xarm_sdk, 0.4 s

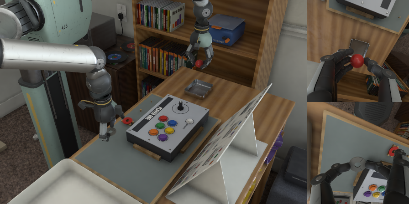R 425 -252 99, -2 11 -99, -23 97 11, 32, tips 0 -26 129, 23 92 138, 0 23 131, -23 83 143. L 605 212 180, 1 0 -100, -100 -3 -1, 30, tips 0 23 145, 23 -19 146, 0 -25 147, -23 -19 146. Base. Camera 911 -903 819, -34 72 -60, 91 41 -2
right.set_servo_cartesian([425.1, -251.5, 98.6, 173.7, 0.5, -166.9])
right.set_gripper_position(214)
right.move_thumb(0.0, -26.1, 129.3)
right.move_index(23.0, 91.6, 138.2)
right.move_middle(0.0, 23.3, 130.9)
right.move_ring(-23.0, 82.8, 142.9)
left.set_servo_cartesian([605.3, 212.4, 179.8, -179.7, -0.2, -88.2])
left.set_gripper_position(204)
left.move_thumb(0.0, 23.3, 144.9)
left.move_index(23.0, -19.1, 146.3)
left.move_middle(0.0, -24.7, 146.8)
left.move_ring(-23.0, -18.7, 145.8)
base.move(0.0, 0.0, 0.0)

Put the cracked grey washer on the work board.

right.set_servo_cartesian([410.3, -274.8, 36.9, 173.4, 0.3, -166.1])
right.set_gripper_position(112)
right.move_thumb(0.0, -22.5, 128.0)
right.move_index(23.0, 91.8, 138.4)
right.move_middle(0.0, 17.4, 128.7)
right.move_ring(-23.0, 82.4, 143.1)
left.set_servo_cartesian([605.8, 211.9, 179.8, -179.7, -0.2, -88.2])
left.set_gripper_position(104)
left.move_thumb(0.0, 19.9, 144.5)
left.move_index(23.0, -19.3, 146.4)
left.move_middle(0.0, -18.3, 144.9)
left.move_ring(-23.0, -18.3, 145.8)
base.move(0.0, -0.1, 0.0)
